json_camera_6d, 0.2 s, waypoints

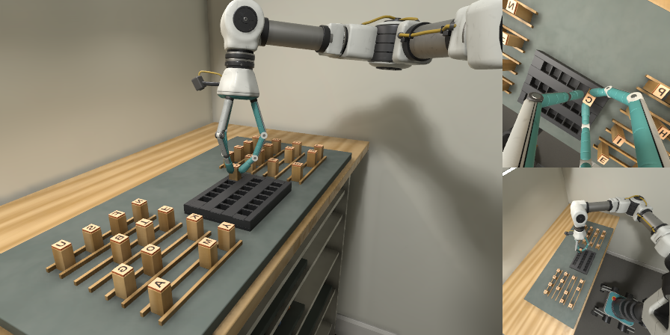R -36 0 750, -6 98 20, 48 -14 86, 15, tips 0 -12 198, 13 6 198, -14 7 198. Base. Camera 339, -1 -93 -36
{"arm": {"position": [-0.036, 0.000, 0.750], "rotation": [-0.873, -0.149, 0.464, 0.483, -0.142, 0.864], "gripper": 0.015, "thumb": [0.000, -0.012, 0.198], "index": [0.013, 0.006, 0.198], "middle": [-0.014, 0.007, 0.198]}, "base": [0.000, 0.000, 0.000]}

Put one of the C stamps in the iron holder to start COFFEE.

{"arm": {"position": [-0.036, 0.004, 0.752], "rotation": [-0.873, -0.150, 0.463, 0.483, -0.143, 0.864], "gripper": 0.001, "thumb": [0.000, -0.012, 0.198], "index": [0.009, 0.005, 0.197], "middle": [-0.009, 0.006, 0.197]}, "base": [0.000, 0.000, 0.000]}
